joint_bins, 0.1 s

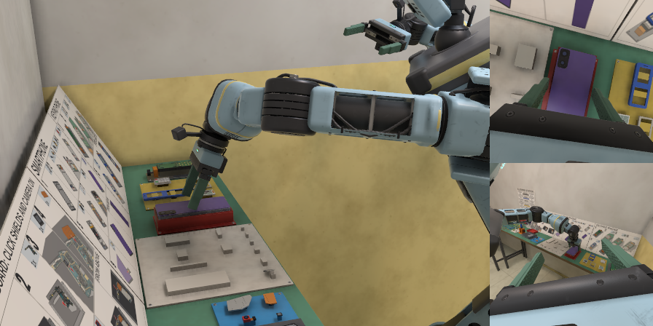R joints 114 120 -61 140 -4 39 -83, 322 -291 361, 54 84 -7, 79 -48 37, 110. L joints 127 14 -108 71 -103 77 91, 671 120 56, 36 22 -90, 50 -86 -1, 82. Torso joints 379. Base. Camera 195 1258 501, 28 -92 -29, -96 -28 -4

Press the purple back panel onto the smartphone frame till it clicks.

128 128 128 128 128 128 128 255 128 128 128 128 128 128 128 98 128 128 128 128
